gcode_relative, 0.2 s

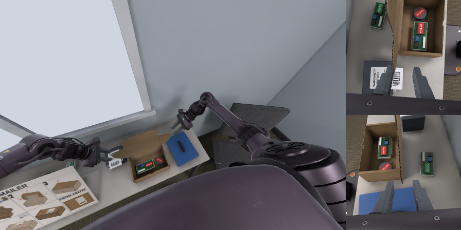R 477 -187 225, 0 69 -72, 100 1 0, 32. L 448 206 258, 4 -42 -91, -100 0 -4, 32. Base. Camera 125 -28 876, 57 -24 -79, -38 -92 0

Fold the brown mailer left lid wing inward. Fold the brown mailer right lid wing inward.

T1 G91 G1 X0.5 Y0.1 Z-0.2
T2 G91 G1 X20.8 Y16.6 Z-6.0 A-2.5 B1.8 C0.3 S32.0
